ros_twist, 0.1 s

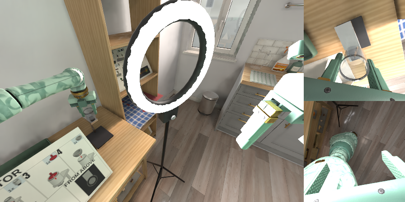R 236 -227 483, 1 0 -100, 0 -100 0, 110. L 568 332 230, -1 2 -100, 33 -94 -2, 49. Base. Camera 122 0 666, 78 -1 -62, -1 -100 0

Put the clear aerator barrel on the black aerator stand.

right_twist: {linear: {x: 0.000, y: 0.000, z: 0.000}, angular: {x: 0.00, y: 0.00, z: 0.00}}
right_gripper: {position: 0.110}
left_twist: {linear: {x: 0.000, y: 0.000, z: -0.070}, angular: {x: 0.00, y: 0.00, z: 0.00}}
left_gripper: {position: 0.043}
cmd_vel: {linear: {x: 0.000, y: 0.000}, angular: {z: 0.00}}
